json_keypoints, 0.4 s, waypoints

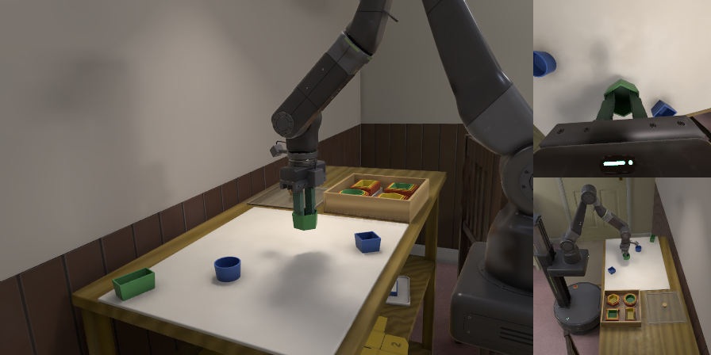R 506 -14 926, 0 0 -100, -19 -98 0, 27. Base. Camera 70 786 1243, 54 -81 -24, -84 -54 -6
{"arm": {"points": [505.9, -14.0, 1045.8, 510.8, 9.2, 925.9, 501.8, -36.5, 925.7]}, "base": [0.0, 0.0, 0.000]}

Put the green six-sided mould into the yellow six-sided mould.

{"arm": {"points": [485.1, -110.3, 1055.8, 492.1, -87.1, 935.8, 479.3, -133.8, 935.8]}, "base": [0.0, -0.1, 0.000]}
